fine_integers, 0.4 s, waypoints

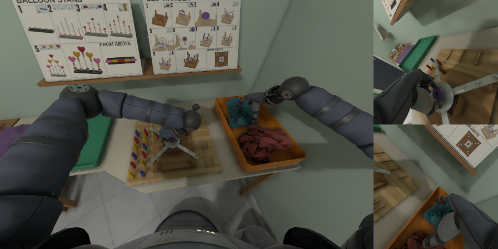R 564 -286 220, 0 1 -100, 95 32 0, 92, tips 15 -7 124, 24 101 125, 6 100 125, -10 40 66, -21 40 60. L 477 74 129, 1 0 -100, -41 -91 0, 12, tips 15 -28 124, 16 -66 125, 7 -44 72, -10 -40 64, -21 -39 57. Base. Head 0 49. Camera 129 0 636, 66 0 -75, 0 -100 0
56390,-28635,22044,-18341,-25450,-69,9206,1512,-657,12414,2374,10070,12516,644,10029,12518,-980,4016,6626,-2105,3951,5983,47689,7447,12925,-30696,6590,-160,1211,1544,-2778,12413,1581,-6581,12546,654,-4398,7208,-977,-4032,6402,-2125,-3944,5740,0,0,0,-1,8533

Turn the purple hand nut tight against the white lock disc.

56375,-28620,22042,-18475,-25407,59,9308,1436,-687,12414,2370,10065,12518,643,10010,12519,-982,4017,6624,-2174,3957,5940,47788,7539,12884,-26777,16444,-151,0,1621,-3924,12146,1697,-5346,12194,659,-4407,6738,-972,-4026,5969,-2044,-4008,5387,-9,-2,0,-5,8533
